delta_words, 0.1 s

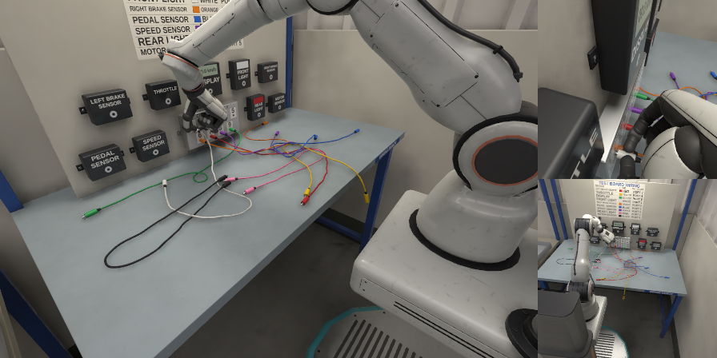R -259 325 864, -46 88 15, 66 22 72, 0, tips 23 53 154, 27 79 157, 9 64 89, -14 61 80, -32 60 72. Base. Camera 422, -1 52 86, 100 2 0

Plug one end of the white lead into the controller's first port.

R left 7 up 2 away 5 tipaway 0 open 1t507519490i503481488m500501500r500500500l501499501 B500500500
